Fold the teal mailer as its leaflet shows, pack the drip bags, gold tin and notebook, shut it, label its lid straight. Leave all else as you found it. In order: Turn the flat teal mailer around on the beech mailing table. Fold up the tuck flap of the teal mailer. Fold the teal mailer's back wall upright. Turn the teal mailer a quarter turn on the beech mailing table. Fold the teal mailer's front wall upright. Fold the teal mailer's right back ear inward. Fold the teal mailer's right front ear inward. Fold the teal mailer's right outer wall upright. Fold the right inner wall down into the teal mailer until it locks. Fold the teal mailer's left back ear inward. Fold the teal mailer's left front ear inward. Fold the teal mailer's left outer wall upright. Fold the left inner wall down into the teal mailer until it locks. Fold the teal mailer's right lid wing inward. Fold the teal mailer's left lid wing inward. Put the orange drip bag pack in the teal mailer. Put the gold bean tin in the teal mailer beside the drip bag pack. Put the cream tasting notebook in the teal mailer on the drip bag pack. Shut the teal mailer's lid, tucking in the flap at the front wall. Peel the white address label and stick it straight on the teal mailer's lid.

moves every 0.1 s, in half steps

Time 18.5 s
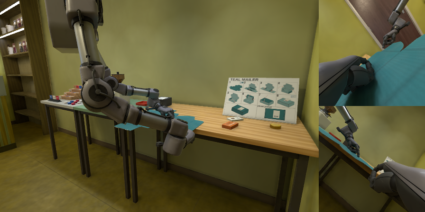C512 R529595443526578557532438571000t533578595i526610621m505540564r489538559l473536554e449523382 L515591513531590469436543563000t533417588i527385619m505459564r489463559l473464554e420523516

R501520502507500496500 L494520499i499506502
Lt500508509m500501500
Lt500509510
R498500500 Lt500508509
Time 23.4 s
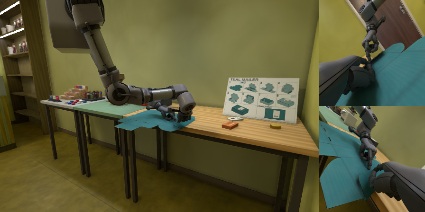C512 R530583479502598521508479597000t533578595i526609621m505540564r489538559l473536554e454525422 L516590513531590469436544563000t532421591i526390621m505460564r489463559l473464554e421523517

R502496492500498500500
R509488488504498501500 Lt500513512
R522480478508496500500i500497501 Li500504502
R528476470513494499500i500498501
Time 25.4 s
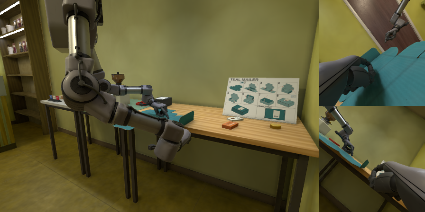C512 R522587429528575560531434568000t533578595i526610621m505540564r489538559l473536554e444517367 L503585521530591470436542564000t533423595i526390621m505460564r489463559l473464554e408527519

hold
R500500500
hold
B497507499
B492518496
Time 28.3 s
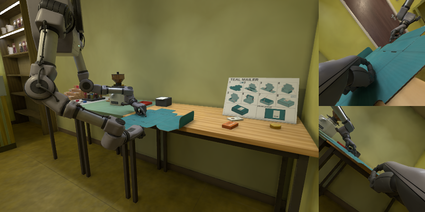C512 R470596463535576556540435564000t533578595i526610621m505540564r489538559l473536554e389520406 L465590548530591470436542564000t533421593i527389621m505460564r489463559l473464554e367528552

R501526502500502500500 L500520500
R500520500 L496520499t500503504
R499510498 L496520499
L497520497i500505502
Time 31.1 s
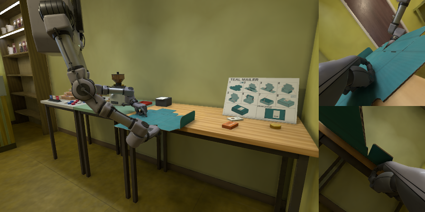C512 R491603489534574558537433564000t533578595i526610622m505540564r489538559l473536554e416524433 L466590548531590469436544563000t532421592i526391622m505459564r489463559l473464554e368527552

R512460503498484501500
R508446494493484504500 Lt499517515
R502440492488482505500i500501499
R500436492484482506500 Li499508503
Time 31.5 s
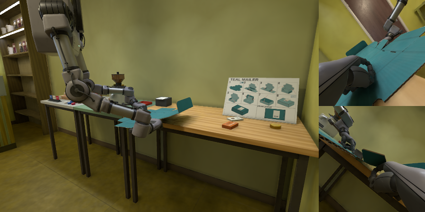C512 R492593488524578557530438573000t533578595i526607623m505540564r489538559l473536554e411524430 L466589548532589468436545562000t532423595i527389621m505459564r489463559l473464554e368527553

R501442496482478508500
R502450499482474508500i501505498 Lt500514512
R506462501482470506500i501506497 Lt500513512
R505468503483466504500i501507497 Li499511503
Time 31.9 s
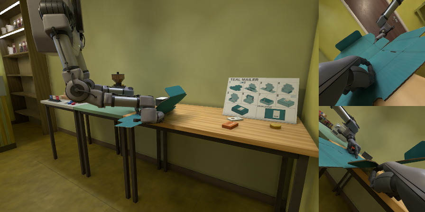C512 R493584488511587549516450585000t533578595i526608622m505540564r489538559l473536554e412524429 L466589548532589467436546562000t532424595i527388621m505459564r489463559l473464554e368527553

R504470507483464504500i501507497 Lt500512511
R501474513483466502500i501505498
R497474520485472503500 Lt500511510i499511504
R488474526489480502500i500504499
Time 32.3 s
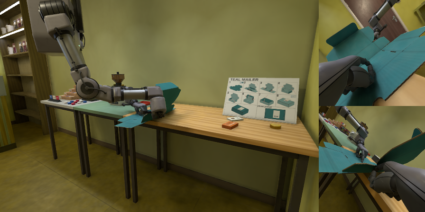C512 R493578490500592540498460592000t533578595i527610621m505540564r489538559l473536554e420522434 L466589548531589468436545563000t532423595i527389621m505459564r489463559l473464554e368527553

R481476539491488502500 Lt500510509i499512504
R471480551493498503500
R466486558494506501500
R463496559492512500500i501507497 Lt500509509
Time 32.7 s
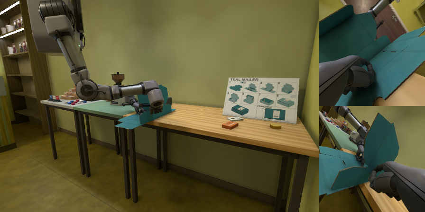C512 R489574500500594534499466594000t533578595i526608622m505540564r489538559l473536554e415525442 L466590548531590468436544563000t532422593i526391622m505459564r489463559l473464554e368527553

R467502554492512500500i501507497 Lt500509509
R472504541491508502500i501506497
R480506522494506501500 Lt500509509
R487506509 Li499508502
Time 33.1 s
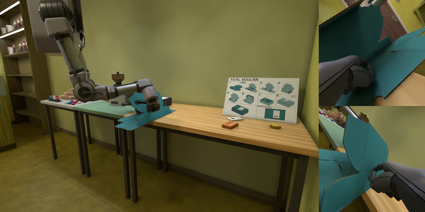C512 R485574507502595530506470595000t533578595i527613620m505540564r489538559l473536554e408526451 L466590549531590468436544563000t532421593i526392622m505459564r489463559l473464554e368527553

hold
hold
R499504498501496502500i500502499 Li499508502
R508502492504494501500i500501500 Lt501509509i499507502
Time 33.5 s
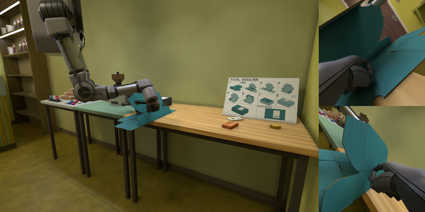C512 R485574507501595531505469595000t533578595i527613620m505540564r489538559l473536554e408526451 L466590549531590469436544563000t532421592i526391621m505459564r489463559l473464554e368527553

R521504482506490499500
R535506475508486500500
R545512466508484500500i500498501 L491524494
R550522461508484502500 L491520494t500510510
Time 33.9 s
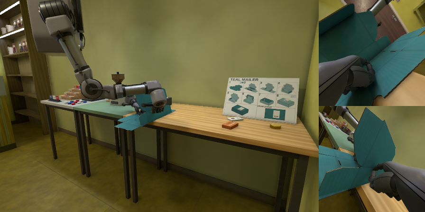C512 R493575502498593537495463593000t533578595i528621616m505540564r489538559l473536554e419523446 L466590549531590469436544563000t533421592i526391621m505459564r489463559l473464554e368527553

R549532460506484501500 L491512494i499507503
R541540465502486500500 L491502496t500508509
R527542472500488500500 L488492497
R513538479498488500500i498483509 L485482501t501506506
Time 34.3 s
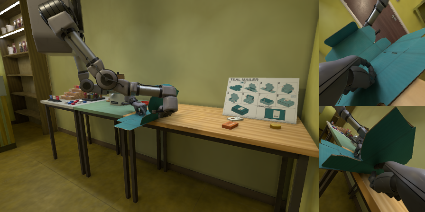C512 R502580495493591542487458590000t533578595i527619617m505540564r489538559l473536554e438514445 L465588548530591470435542564000t532427599i526396624m505459564r489463559l473464554e367528552

R503528488i498482509 L477478511t501505504i500504501
R506510499 L464476529t500496497i501495498
R502506500i500498501 L442486544t500493494i501493497
L421494555i501492497
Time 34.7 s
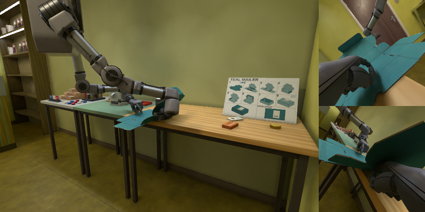C512 R502583495493591540484459590000t533578595i526609622m505540564r489538559l473536554e444509447 L456584555530591470435542564000t533425597i526393622m505459564r489463559l473464554e359528555

Ri500501499 L419504557t500496496
L430512551
L452520536
Ri500501500 L475526519
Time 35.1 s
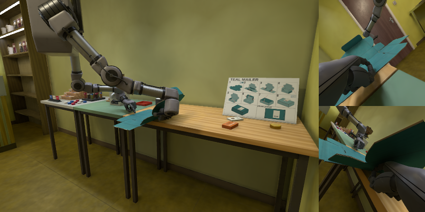C512 R502583495493591540484459590000t533578595i526610621m505540564r489538559l473536554e444509447 L443587564530591470435542564000t533422595i526390621m505459564r489463559l473464554e345527566

L490528508
L498526501
L500520500
L500518500
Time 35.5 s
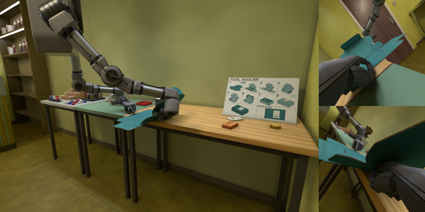C512 R502583495493591540484459590000t533578595i526610621m505540564r489538559l473536554e444509447 L442590565530590470436543564000t533421592i527387620m505459564r489463559l473464554e346526567

L500518500i500503501
L500518498
L501518496t499504505
hold
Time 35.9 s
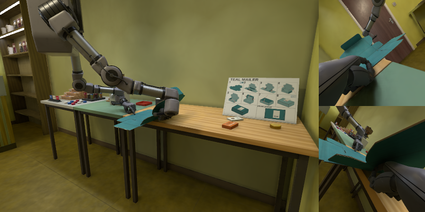C512 R502583495493591540484459590000t533578595i526610621m505540564r489538559l473536554e444509447 L442591565531590469436544563000t533418589i527385619m505459564r489463559l473464554e347526568

Lt499505507
Lt499506507i499506503
Lt500507508i499507503
R498498500
R491492504498504500500 Lt500508509i499509504
R481486510498508500500 Lt500509510i499510504
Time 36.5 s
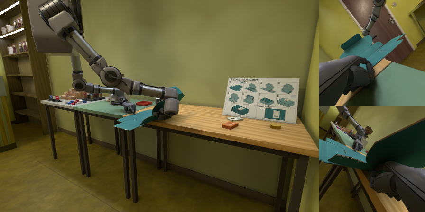C512 R502582495494592540485460590000t533578595i526610621m505540564r489538559l473536554e441512446 L442591565531590468436544563000t533419590i527385619m505459564r489463559l473464554e347526568

R471478518496510499500 Lt499509511i499511504
R463474524496512499500 Lt499510511i499511504
R456472531496512499500 Lt499510511i499512504
R451476534496512501500 Lt499511511i499512504
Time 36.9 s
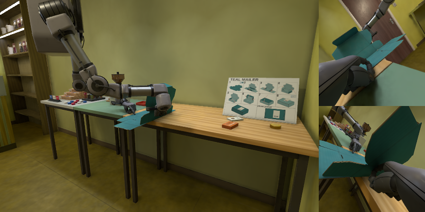C512 R495577500497593537493463592000t533578595i526609622m505540564r489538559l473536554e425521445 L442591565531590468436544563000t532420592i527387620m505459564r489463559l473464554e347526568

R450480537494514501500 Li499512504
R448492537490514500500 L498520500t499511511i499512504
R449506535485514501500i500504498 Lt499511511
R451518532484514500500i501505498
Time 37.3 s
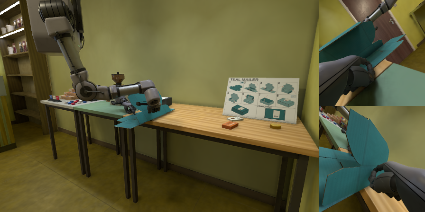C512 R485575507501595531503469595000t533578595i526608622m505540564r489538559l473536554e409526451 L442590565531590468436545563000t533421593i527389621m505459564r489463559l473464554e346526568

R459526525485510501500i501505498 Lt499512511
R466528521487506501500 Li499511504
R472532516489500502500
R475532510489496502500
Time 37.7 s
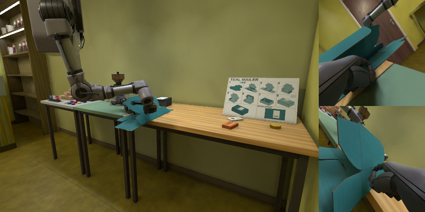C512 R480578511503597525510475596000t533578595i527616618m505540564r489538559l473536554e401527458 L443590565532589467437545563000t533423595i526392622m505459564r489463559l473464554e346526568

hold
Ri499494503 Li499507502
Ri499492503 Lt500509509i499506502
R483522504i499491504
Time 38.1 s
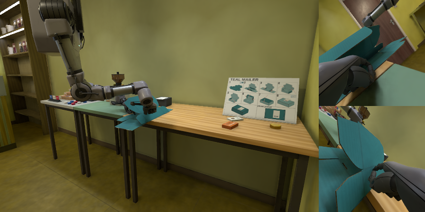C512 R480579511503597525511475596000t533578595i527618618m505540564r489538559l473536554e401527458 L443590565532589467437546563000t533423595i526393623m505459564r489463559l473464554e346526568

Ri499490504 Li500504501
Ri499490505
Ri499489505 Li500503501
Ri499488505
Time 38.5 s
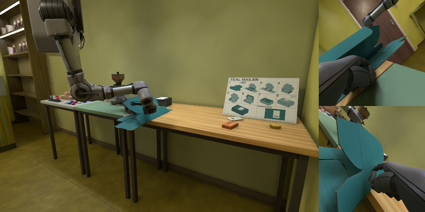C512 R479578511503597526511474596000t533578595i527616619m505540564r489538559l473536554e401527458 L443590565532589467437545563000t533422595i526392622m505459564r489463559l473464554e346526568

R483524502i499490504 Lt499509509
Ri499489504 Li500503501
R484528500i499488505
R484530500i499487505 Lt499509509i500503501
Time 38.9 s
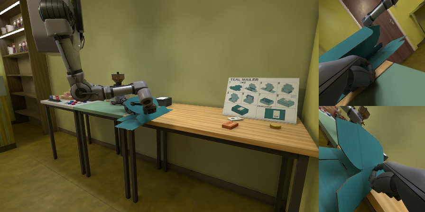C512 R479579511503597526510474596000t533578595i527616619m505540564r489538559l473536554e401527458 L443590565531589468437545563000t533422595i526391621m505459564r489463559l473464554e346526568

R485534501i499486505
R485536503i498483506
R486534499i498481506
R486532497 Li500503502
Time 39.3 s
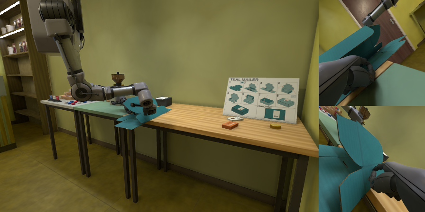C512 R479580512502596527510473596000t533578595i527618618m505540564r489538559l473536554e401527458 L443590565531589468437545563000t533421594i526391621m505459564r489463559l473464554e346526568

R486532497i498480507 Lt499510509
R486532497i498477508
R486532497485496501500i497475508
Ri497474508 Li500503501
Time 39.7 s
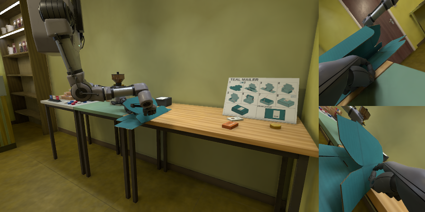C512 R479581512502596528510472596000t533578595i527619617m505540564r489538559l473536554e402527457 L443590565531589468436545563000t533421594i526389621m505459564r489463559l473464554e346526568

Ri497473509 L494522499505500503500
Ri497471509
Ri497470509 Li500504502
hold
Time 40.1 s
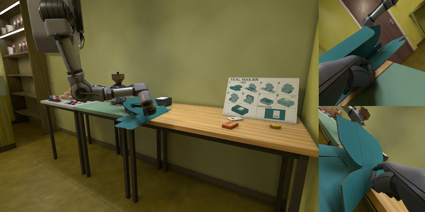C512 R479581512502596528510472596000t533578595i527618618m505540564r489538559l473536554e402527457 L443590565531589468437545563000t533421593i527389621m505459564r489463559l473464554e346526568

Ri497469508
R487530495i497470508
Ri497469508 Li500505501
Ri497468508 Lt499510509
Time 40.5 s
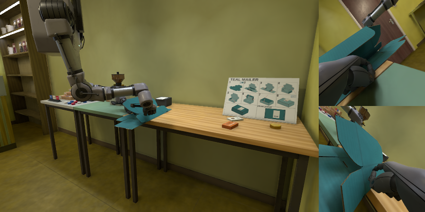C512 R479581512502596528510472596000t533578595i527617618m505540564r489538559l473536554e402527457 L443590565531589468437545563000t533421593i527389621m505459564r489463559l473464554e346526568

Ri497467508
hold
Ri497466507
Ri497465507
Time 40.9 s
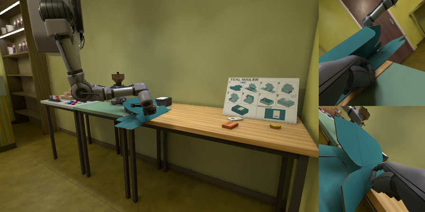C512 R479581512502596528510472596000t533578595i527615619m505540564r489538559l473536554e402527457 L443590565531590468437544563000t533421592i527389621m505459564r489463559l473464554e346526568

Ri497465507
Ri497465506
R483534492 Li499506502
R483536492i497465506
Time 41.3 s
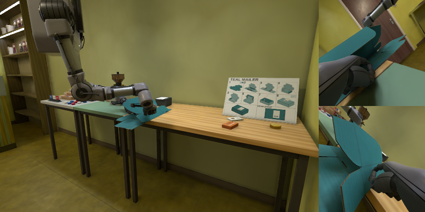C512 R479581513502596528510472596000t533578595i527612620m505540564r489538559l473536554e402527458 L443590565531590468437544563000t533421592i527389621m505459564r489463559l473464554e346526568

R484540490
R484542490 Li499506503
R484542490i497467506
hold
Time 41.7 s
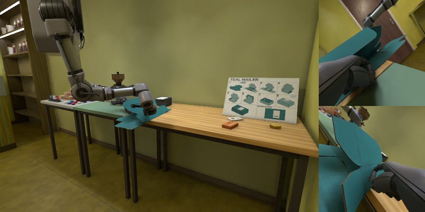C512 R480581513502596529510471595000t533578595i527612620m505540564r489538559l473536554e402527457 L443590565531590468437544563000t533421593i527389621m505459564r489463559l473464554e346526568

R483542492
R483540492
hold
hold
